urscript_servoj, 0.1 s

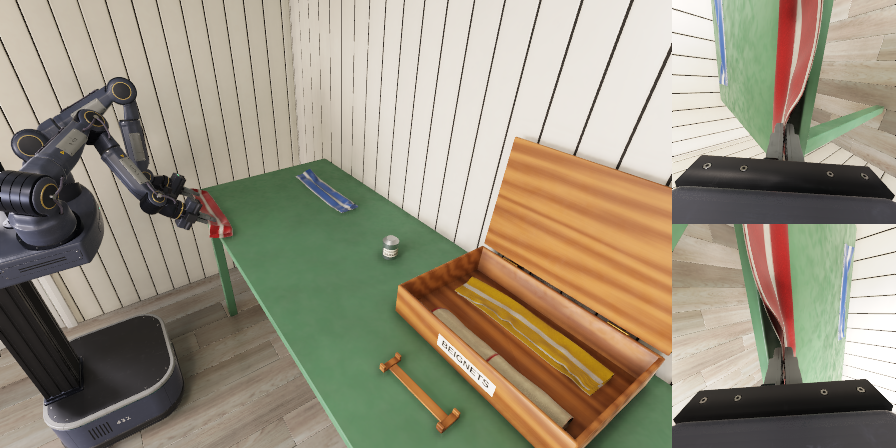R joints -59 95 -52 116 4 -43 -33, 525 -94 41, 79 1 -61, 61 0 79, 3. L joints -4 66 -6 119 12 -58 -107, 523 151 41, 79 0 -61, -61 0 -79, 3. Torso joints 593. Base. Camera 315 -1353 794, 44 71 -55, 85 -52 -1
servoj([-1.0218, 1.6654, -0.9113, 2.0178, 0.0625, -0.7449, -0.5828]) # right
rq_move(248) # right
servoj([-0.0720, 1.1540, -0.1043, 2.0684, 0.2159, -1.0142, -1.8680]) # left
rq_move(248) # left
set_torso([0.593])
set_base([0.000, 0.000, 0.0000])

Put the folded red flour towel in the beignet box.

servoj([-1.0106, 1.5790, -0.9262, 2.0191, -0.0317, -0.6799, -0.5854]) # right
rq_move(255) # right
servoj([-0.1012, 1.0785, -0.1110, 2.0693, 0.2619, -0.9011, -1.8979]) # left
set_base([0.000, 0.000, 0.0002])
